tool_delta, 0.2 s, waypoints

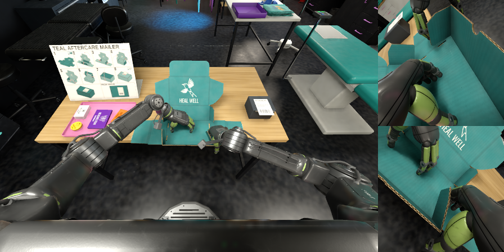R 115 592 328, 0 100 0, -17 0 99, 76, tips 15 1 124, 21 91 126, 4 92 126, -13 93 122, -28 95 107. L -37 614 411, 1 100 1, -100 1 -3, 80, tips 15 2 125, 21 -94 125, 5 -93 124, -13 -95 122, -28 -96 107. Base. Head 0 54. Camera 1430, 0 81 58, 100 0 0

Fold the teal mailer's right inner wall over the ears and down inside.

R454491501500500498520t500484498i500518497m500518498r500518498l500509495 L502502506500501498498t500497500i500500500m500498501r500500500l500500500 B500500500 E500500
